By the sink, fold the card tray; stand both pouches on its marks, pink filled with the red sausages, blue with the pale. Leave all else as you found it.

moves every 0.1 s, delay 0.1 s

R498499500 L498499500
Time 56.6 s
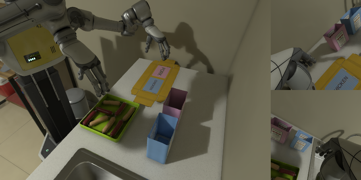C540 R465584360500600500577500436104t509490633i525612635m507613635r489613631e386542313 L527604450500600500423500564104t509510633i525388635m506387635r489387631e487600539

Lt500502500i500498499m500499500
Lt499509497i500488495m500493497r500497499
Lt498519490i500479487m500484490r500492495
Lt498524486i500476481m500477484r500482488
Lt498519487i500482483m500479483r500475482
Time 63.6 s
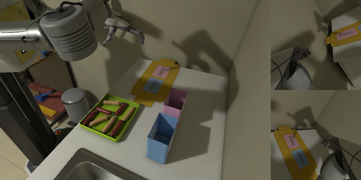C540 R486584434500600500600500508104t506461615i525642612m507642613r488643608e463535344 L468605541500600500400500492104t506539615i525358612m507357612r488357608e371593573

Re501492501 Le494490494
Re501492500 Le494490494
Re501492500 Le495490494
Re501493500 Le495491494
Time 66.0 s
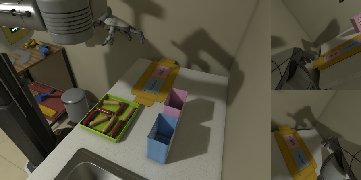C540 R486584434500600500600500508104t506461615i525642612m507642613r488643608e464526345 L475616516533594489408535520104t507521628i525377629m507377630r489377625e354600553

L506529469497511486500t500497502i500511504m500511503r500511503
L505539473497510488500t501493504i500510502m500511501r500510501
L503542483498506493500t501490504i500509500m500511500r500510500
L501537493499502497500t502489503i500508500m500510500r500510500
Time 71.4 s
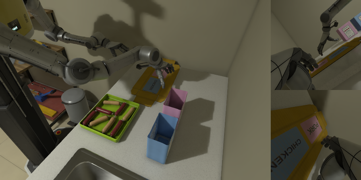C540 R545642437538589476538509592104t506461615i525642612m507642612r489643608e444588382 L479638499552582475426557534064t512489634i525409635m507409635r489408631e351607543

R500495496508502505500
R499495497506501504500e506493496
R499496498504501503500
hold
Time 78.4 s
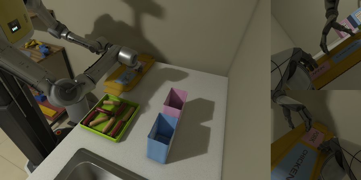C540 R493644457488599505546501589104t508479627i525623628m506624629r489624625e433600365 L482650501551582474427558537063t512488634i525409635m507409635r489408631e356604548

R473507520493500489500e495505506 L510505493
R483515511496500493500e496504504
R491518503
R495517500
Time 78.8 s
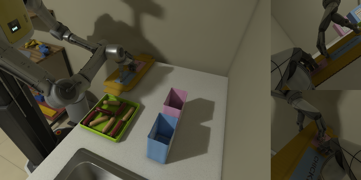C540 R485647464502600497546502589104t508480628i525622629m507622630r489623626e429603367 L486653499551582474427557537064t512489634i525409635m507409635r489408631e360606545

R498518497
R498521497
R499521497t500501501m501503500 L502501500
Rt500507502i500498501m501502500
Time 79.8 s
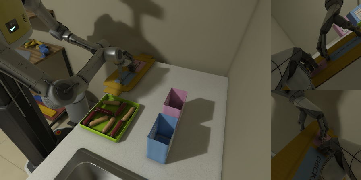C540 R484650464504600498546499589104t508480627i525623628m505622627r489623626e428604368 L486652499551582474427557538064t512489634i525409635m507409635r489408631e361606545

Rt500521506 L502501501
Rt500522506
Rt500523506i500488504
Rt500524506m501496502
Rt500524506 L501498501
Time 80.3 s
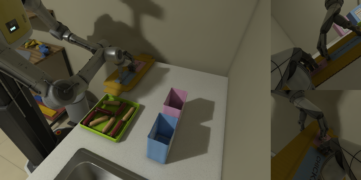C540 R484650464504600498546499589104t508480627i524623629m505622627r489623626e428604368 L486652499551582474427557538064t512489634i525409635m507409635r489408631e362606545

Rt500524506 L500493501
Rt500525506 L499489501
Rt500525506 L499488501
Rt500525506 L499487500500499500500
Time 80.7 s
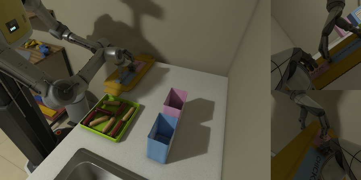C540 R484650464504600498546499589104t508480627i524623628m505622627r489623626e428604368 L485650500551582474427557538064t512489634i525409635m507409635r489408631e361605546

Rt500525506 L499486500
Rt500525506 L501485499500500501500t500497500
Rt500525506 L505484499501500503500t501495500
Rt500525506 L508484497502500504500t501492500
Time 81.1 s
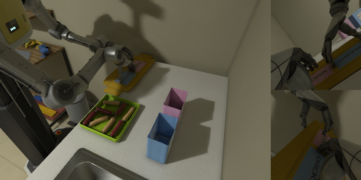C540 R484650464504600498546499589104t508480627i524623628m505622627r489623626e428604368 L485644500551582474426557537071t511496634i525409635m507409635r489408631e359605546

Rt500525506 L511485495503500506500t502489500e513500498
Rt500525506 L511487495503500506500t502487500
Rt500524506 Lt502485500
Rt500525506 Lt503484500
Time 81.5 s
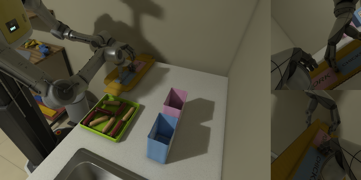C540 R484650465504600498546499589104t508480627i524622628m505622627r489623626e428604368 L488640498545586477422550538071t511496633i525409635m507409635r489408631e363605546

Rt500525506 Lt503484500
Rt500525506 Lt503484500
Rt500525506 Lt503484500
Rt500525506 Lt503484500
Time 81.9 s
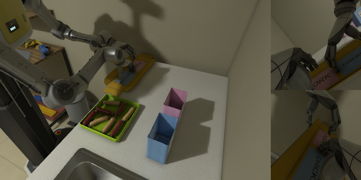C540 R484650465504600498546499589104t508480627i524622628m505622627r489623626e428604368 L488640498545587477422550538068t511493634i525409635m507409635r489408631e364605546

Rt500525506 Lt503483500
Rt500525506 L506496497501500502500
Rt500525506 L513494494503500506500t503484499
Rt500524506 L520494490505501510500t503484499
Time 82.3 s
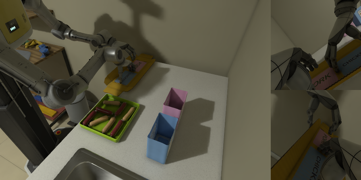C540 R484650465505600498546499589104t508480627i524623628m505622627r489623626e428604368 L488639498543588478421548539066t512491634i525409635m507409635r489408631e364605546

Rt500524505 L525497487507501512500
R498521496t500524505 L526501486507500513500t503482499
Rt500524506 L526507486507500513500
Rt500523506 L523511488506500512500t503482499
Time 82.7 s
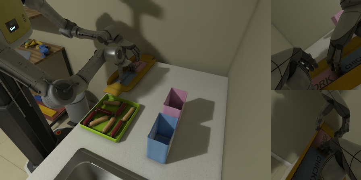C540 R484650464505600498547500588104t508480627i523623628m504623627r489623626e428604368 L495638495529595485415532542065t512491634i525409635m507409635r489408631e379602545

Rt500522505i501488504m503496502 L518514490504500509500
Rt500521505 L514515492502500505500
Rt500521505i501489504 L510515494
Rt500520505m502496502 L508515495t503483499
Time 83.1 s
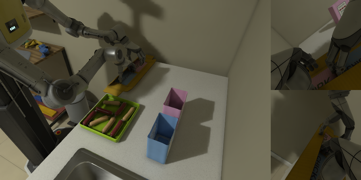C540 R484650464504600498547500588104t508480627i523623628m504623626r489623626e428604368 L501642492515599492412517544065t512490634i525409635m507409635r489408631e392600542

Rt500519505i502489504 L506515496
Rt500517505i502490504m502496503 L502509499498500498500t503480500
Rt500516505 L495500503497500495500t504478500
Rt500516504i502491503m502497502 L487493507494501490500
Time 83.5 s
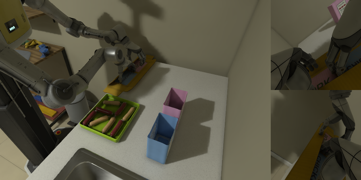C540 R484650464504600498547500588104t508481627i522623628m504624626r489623626e428604368 L501642492515599493412516544065t512491634i525409635m507409635r489408631e394600541

Rt500516505 L479489510491501485500
Rt500517505 L480484511494500489500t500499500i500504500m500504500r500504500
Rt500519505i502490504m502497502 L491476506500500500500t499507500i500505500m500505500r500505500
Rt500522505i502489504m502496502 L509477499505500511500t499509500i500505500m500505500r500505500
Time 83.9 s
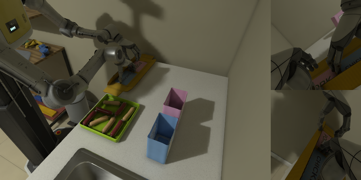C540 R485650464504600498547500588104t508480627i522622628m504623627r489623626e427604368 L495637495528595486415532543052t514479634i525410635m507410635r489409631e380602546

Rt500522505 L524487492508500517500t500501500i500501500m500501500r500505500
Rt500521505 L532496488509500518500t501489499i500504500m500501500
Rt500521505 L533501486509500518500t500499500i500501500m500502500r500501500
Rt500520505i502489504m502496502 L532505485509500518500t500499500i500502500m500503500r500501500
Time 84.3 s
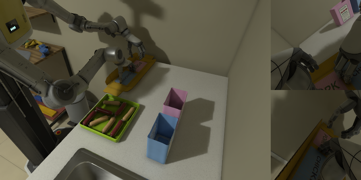C540 R485650464504600498547500588104t508480627i522623628m505623627r489623626e427604368 L503631492506600497411506545049t514480634i525416635m507414635r489416631e398594547

Rt500520505i502490504 L530509483509500518500
Rt500519505 L530512481510500518500
Rt500519505m502497502 L530514481510500517500
Rt500519505 L527518483509500516500
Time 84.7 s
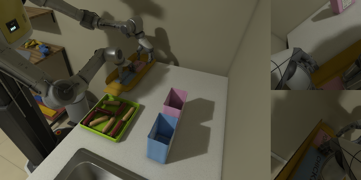C540 R485650464504600498547500588104t508480627i522623628m505623627r489623626e427604368 L515635486478597510413476544049t513482634i525417635m507417635r489417631e423584533

Rt500518505 L521524486507500513500
Rt500518505 L511524492505500509500
Rt500518505i502491504 L498518501
Rt500518505 L490509507501500500500
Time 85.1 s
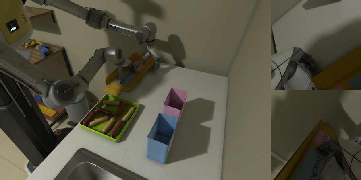C540 R485650464504600498547500588104t508480627i522623628m505623627r489623626e427604368 L521643481461590518419457541049t513482634i525417635m507417635r489417631e439577513

Rt500517505 L487502509
Rt500516505i502491503 L488495508
Rt500515505i502492503m502498502 L487489508r500501500
Rt500515505 L486486509i500501500r500502500
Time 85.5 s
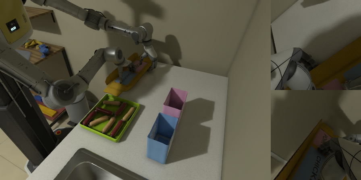C540 R485650464504600498547500588104t508480627i522623629m505623627r489623626e427604368 L516644484462591519419458541049t513482634i525416635m507417635r489415631e435580518

Rt500517505i502492503m501498502 L482487510
Rt500519505i501490503m501497502 L479490511i500503500m500503499r500505500
Rt500521505 L477496512i500505500m500505499
Rt500521505i500489504m499496502 L477503511i500507500m500507499r500507499
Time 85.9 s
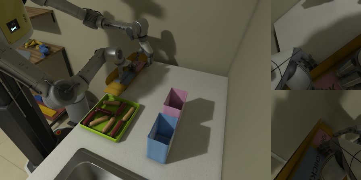C540 R484650465504600498546500589104t508480627i525622628m507623627r489623626e427604368 L509638488463591519419458540053t513482634i525412636m506412636r488413632e430581527

Rt500523505 L479511510i500508499m500508498
Rt500522505 L483517508i500508499m500508499r500505499
Rt500521505 L488520506i501507499m500508499r500501500
Rt500519505i500489504m499496502 L491520504r500498500
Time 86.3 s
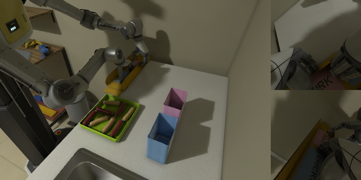C540 R484650465504600498545500589104t508481627i525623628m507624627r491623626e428604368 L503639491465592518418460541050t513482634i524416635m506414635r488419631e423584533

Rt500517505i500490504 Lm501507500r500497500
Rt500516504i501491503m501497502 L494511503i501504501m501506501
Rt500515504m501497502 L499501500i501503501
Rt500515504 L507494496501501504500i501503501m501505501
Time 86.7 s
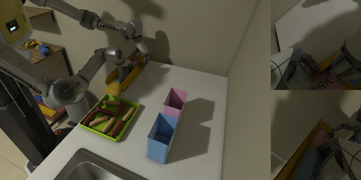C540 R484650465504600498544500590104t508481627i523623628m506624627r493622626e428603368 L503640491465592518417461541047t513481634i525419635m506417634r488417631e423585533

Rt500515504 L516491491500501501500i500503500
Rt500516505 L519486490498500496500i500502500m500505500
Rt500517505i500491504 L516479493495500489500i499501500
Rt500517505 L516479502493498485500t500502500i500498500m499499500r500498500
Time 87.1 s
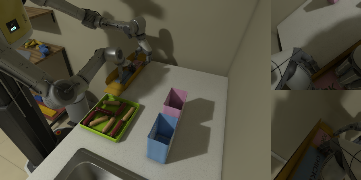C540 R484650465504600498545500589104t508480627i525623628m507624627r489623626e428604368 L509635487468593516416464541045t513481634i525420636m507421636r488417631e427582530

Rt500518505i500490504m499497502 L520487512493495483500t499505500i500492500m500492500r500494500
Rt500518505 L525494518493493483500t499508500i500489500m500487500r500491500
Rt500517505i500491503 L528497520494492483500t498510500i500488500m500486500r500490500
R499521496t500516505 L529499521495492483500t498511500i500488500m500488500r500490500
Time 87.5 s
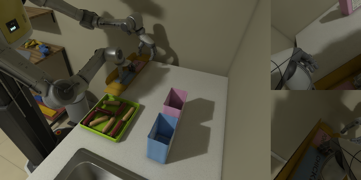C540 R484650465504600498545500589104t508481627i525623629m507624627r489623626e428604368 L517630491488599507409486539057t513486634i525413636m507414636r488411631e422584534

Rt500516505 L529500521495492483500t498510500i500489500m500489500r500490500
Rt500517505 L529499521495492483500
Rt500520505i500490504m499496502 L528499521495491483500
Rt500522505i500489504 L528500521495491483500
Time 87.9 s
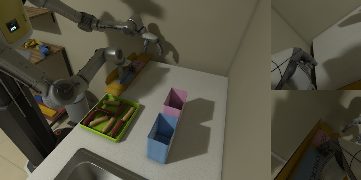C540 R484650465504600498545500589104t508480628i525622628m507623627r489623626e428604368 L531628500514599499405514526084t510499634i525398636m507398636r488398631e418588535

Rt500522505 L529501521495491483500
Rt500521505 L526501519495492484500
Rt500520505i500490504 L521501514496494487500
Rt500519505m499497502 L514502509498496491500
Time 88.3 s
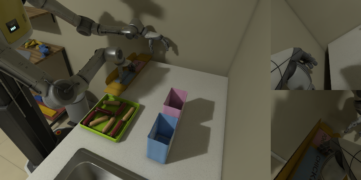C540 R484650465504600498545500589104t508480627i525623629m507623627r489623626e428604368 L543627508537593495408537513085t510499634i525398636m507398636r488398631e416593530

Rt500518505i500491503 L507502504
Rt500517505
Rt500516505i500492503
Rt500516505
Rt500518505i500491503
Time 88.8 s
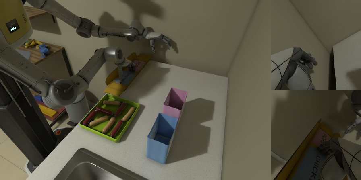C540 R484650465504600498545500589104t508480627i525622629m507623627r489623626e428604368 L546627510542591495410542511085t510499634i525398636m507398636r488398631e416595527

Rt500519505
Rt500520505i500490504
Rt500520505m499496502 L501502500
Rt500521505i500489504
Rt500520505i500490503
Rt500518505m499497502
Rt500517505i500491503 L501502500
Rt500518505 L499513501500499500500
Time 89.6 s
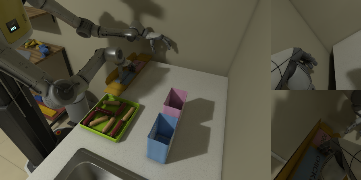C540 R484650465504600498545500589104t508480627i525622628m507623627r489623626e428604368 L546628510542591495410542511085t510499634i525398636m507398636r488398631e416595527

Rt500519505i500490504 L498525503
Rt500520505m499496502 L497533505500498500500
Rt500520505 L496531507
Rt500519505 L491520508
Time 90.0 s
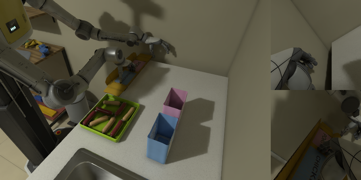C540 R484650465504600498545500589104t508480627i525623629m507623627r489623626e428604368 L544638511542591495410542509085t510499634i525398636m507398636r488398631e415598524

Rt500518505m499497502 L487508512501499501500t499504499
Rt500517505i500491503 L485504513t498510498
Rt500516504 L484503512t498515498
Rt500515504m499497502 L480502507t497517498
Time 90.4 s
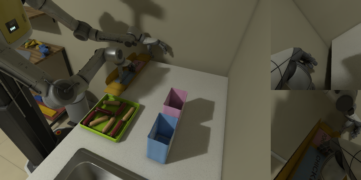C540 R484650465504600498545500589104t508481627i525623628m507624627r489623626e428604368 L540638514541591497409541508075t512489635i525398636m507398636r488398631e411600526

Rt500516504 L477501501t497517497
Rt500516505 L477500492t498512497
Rt500516505 L480497484
Rt500517505 L486499478
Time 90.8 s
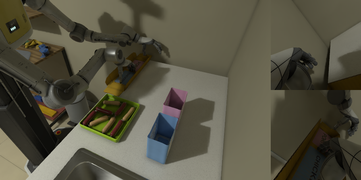C540 R484650465504600498545500589104t508480627i525622628m507623627r489623626e428604368 L531637513541591496409542508092t509506632i525398636m507398636r488398631e402603529

Rt500518505i500491504m499497502 L492502476t500499500e494509488
Rt500519505i499490504 L499504477t500498501e500506487
Rt500520505 L503503482t501496501
Rt500519505 L502495497t501496501
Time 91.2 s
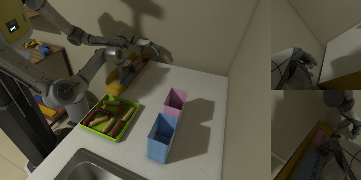C540 R484650465504600498545500589104t508480627i525623629m507623627r489623626e428604368 L528638504542591496410542508092t509506633i525398636m507398636r488398631e399608524

Rt500517505i500491503 L498484511t501496501
Rt500516505 L496473521t501496501
Rt500516505i500492503m499498502 L494468524
Rt500516505 L482479530
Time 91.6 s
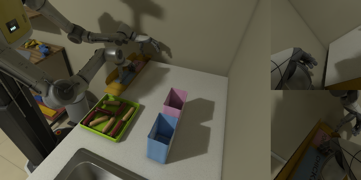C540 R484650465504600498545500589104t508480627i525622629m507623627r489623626e428604368 L527629508542591496410542508087t510501634i525398636m507398636r488398631e398606528

Rt500519505i500491503m499497502 L468495536
Rt500520505i500490504 L459505539
Rt500520505 L460507538
Rt500520505 L469516531
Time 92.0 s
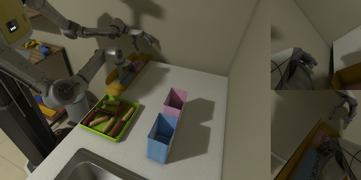C540 R484650465504600498545500589104t508480627i525622629m507623627r489623626e428604368 L515626521542591497410542508086t510500634i525398636m507398636r488398631e386603541

Rt500519505i500490503 L480527521
Rt500517505i500491503 L491533510
Rt500516505 L500533503
Rt500517505 L509521498
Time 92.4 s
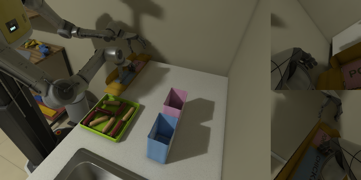C540 R484650465504600498545500589104t508480628i525622629m507623627r489623626e428604368 L505637530542591496410542508086t510500634i525398636m507398636r488398631e375603546

Rt500519505 L514507496
Rt500520505i500490504 L516498494
Rt500521505 L515495492
Rt500521505 L515494487
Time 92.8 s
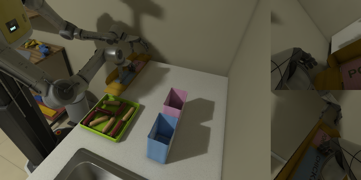C540 R484650465504600498545500589104t508480628i525622629m507623627r489623626e428604368 L509640529542591496410542508086t510500634i525398636m507398636r488398631e379605542

Rt500520505 L514493482
Rt500518505i500491503 L509494476
Rt500517505 L502495474t500498501
Rt500516505i500492503m499497502 L493499475
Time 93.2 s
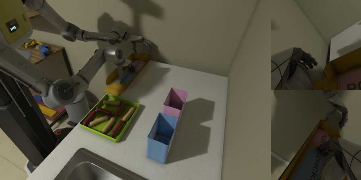C540 R484650465504600498545500589104t508480627i525622629m507623627r489623626e428604368 L514637521542591496410542509087t510501634i525398636m507398636r488398631e385606538

Rt500516505 L486502478t500498500
Rt500517505i500491503 L483505484
Rt500518505 L486504491
Rt500519505i500490503 L498496498
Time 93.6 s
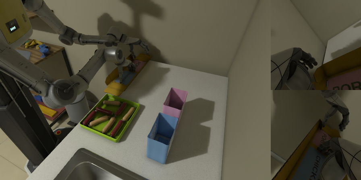C540 R484650465504600498545500589104t508480628i525622629m507623627r489623626e428604368 L508638513542591497410542508084t511498634i525398636m507398636r488398631e381610533

Rt500520505 L510486504t500502500
Rt500521505m499496502 L514474508500501500500
Rt500522505i500489504 L509468507500503501500t499503500i500498500m500498500r500498500
Rt500522505 L492479496500508502500t499506500i500495500m500495500r500495500
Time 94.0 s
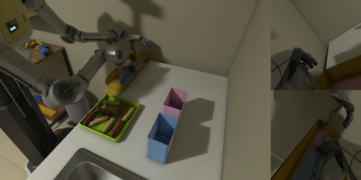C540 R484650465504600498545500589104t508480627i525622628m507623627r489623626e428604368 L511630514542591496410542509085t510500634i525398636m507398636r488397631e383608535

Rt500522505 L475495482501514503500t499508500i500492500m500492500r500492500
Rt500521505 L465506475501518504500t499510498i500491498m500490498r500490499
Rt500520505i499490504 L464507474501518505500t499510496i499491496m500489497r500489497
Rt500518505m499497502 L470507478500515505500
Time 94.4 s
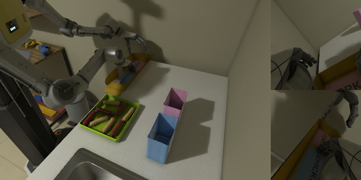C540 R484650465504600498545500589104t508480627i525623628m507623627r489623626e428604368 L503627508538592491411539525103t509508634i525389635m507389635r488389631e380601547

Rt500518505i500491503 L478507483500512504500t500502499i500498499m500498499r500498500
Rt500516505 L490515490500507503500t500503498i500497498m500497498r500498499
Rt500515505i500492503 L500523495501503503500i500497499m500498499
Rt500516505 L507523496501500504500t499506497i500494497m500495497r500494496
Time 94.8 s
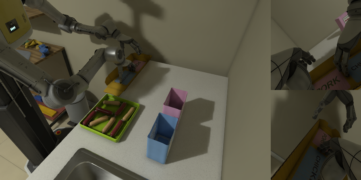C540 R484650465504600498545500589104t508480627i525622628m507623627r489623626e428604368 L493632500530594486415533540104t508515630i525383631m507381632r488381628e377596553

Rt500519505i500490504 L510518495502500504500t500502499i500498499m500498499r500498499
Rt500521505i500489504m500496502 L512513493502500504500t499504498i500496497m500496497r500496497
Rt500521505 L514509493502500505500t500501499i500499499m500499499r500499500
Rt500521505 L516506492503500505500t499504498i500496497m500496497r500496497
